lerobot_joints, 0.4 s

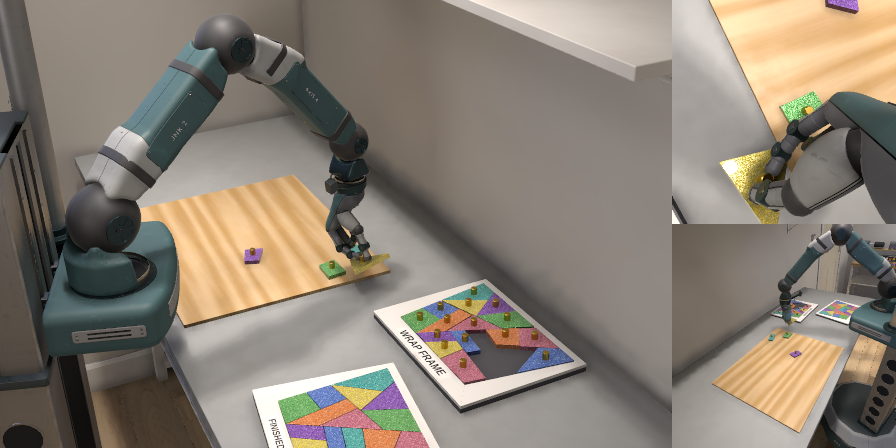R joints -35 43 97 41 -95, 493 259 72, 38 -46 -80, -52 61 -60, 5, tips 20 22 126, 21 43 117, 5 40 64. Torso joints 628. Base. Camera 302 -1335 985, 8 88 -46, 99 -11 -4
{"j1.pos": -34.8, "j2.pos": 43.2, "j3.pos": 96.6, "j4.pos": 40.6, "j5.pos": -95.5, "grip.pos": 5, "thumb_x.pos": 20.1, "thumb_y.pos": 21.6, "thumb_z.pos": 125.5, "index_x.pos": 21.4, "index_y.pos": 42.7, "index_z.pos": 117.3, "middle_x.pos": 5.2, "middle_y.pos": 40.0, "middle_z.pos": 64.2, "t1.pos": 628.0, "forward.pos": 0.0, "left.pos": 0.0, "turn_left.pos": 0.0}

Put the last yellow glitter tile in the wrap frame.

{"j1.pos": -19.7, "j2.pos": 45.0, "j3.pos": 92.5, "j4.pos": 35.3, "j5.pos": -71.2, "grip.pos": 0, "thumb_x.pos": 21.1, "thumb_y.pos": 28.5, "thumb_z.pos": 124.6, "index_x.pos": 19.9, "index_y.pos": 38.2, "index_z.pos": 114.5, "middle_x.pos": 5.2, "middle_y.pos": 40.0, "middle_z.pos": 64.2, "t1.pos": 628.0, "forward.pos": 0.0, "left.pos": 0.0, "turn_left.pos": 0.0}
